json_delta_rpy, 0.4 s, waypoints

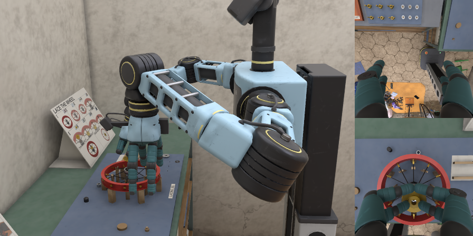R 506 -181 144, 26 0 -97, -1 -100 0, 0, tips 19 -6 108, 19 8 108, -19 16 109, -19 -15 109. L 331 340 334, 0 0 -100, 0 -100 0, 112, tips 19 66 131, 19 -66 131, -19 -66 131, -19 66 131. Base. Camera 202 1058 683, 8 -95 -30, -100 -8 -2

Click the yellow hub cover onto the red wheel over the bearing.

{"right": {"position": {"x": 0.6, "y": 1.2, "z": -4.7}, "rotation": {"roll": -0.1, "pitch": 0.0, "yaw": 0.0}, "thumb": {"thumb_x": 0.0, "thumb_y": 0.7, "thumb_z": -0.3}, "index": {"index_x": 0.0, "index_y": -1.3, "index_z": -1.1}, "middle": {"middle_x": 0.0, "middle_y": -3.3, "middle_z": -1.8}, "ring": {"ring_x": 0.0, "ring_y": 3.3, "ring_z": -1.7}}, "left": {"position": {"x": 0.1, "y": 0.1, "z": 0.0}}}
